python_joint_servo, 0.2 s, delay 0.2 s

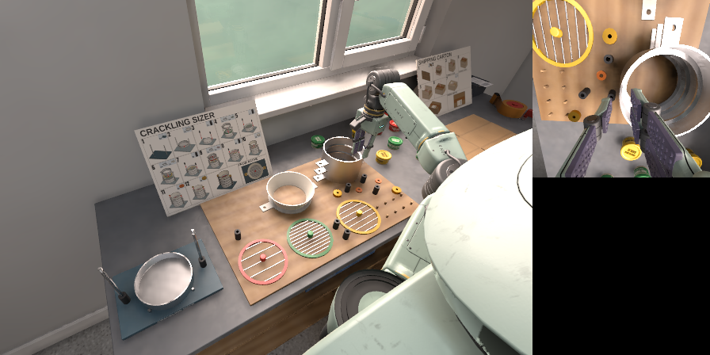R joints 76 104 -85 62 -80 101 -106, 677 -444 158, 0 0 -100, 100 5 0, 25. Torso joints 602. Base. Camera 180 211 736, 64 -35 -69, -48 -88 0
arm.servo_j([1.332, 1.811, -1.481, 1.075, -1.399, 1.766, -1.853])
arm.gripper.move(0.025)
torso.move(0.602)
base.move(0.000, 0.000, 0.000)

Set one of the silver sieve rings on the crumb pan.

arm.servo_j([1.351, 1.788, -1.488, 1.115, -1.412, 1.732, -1.836])
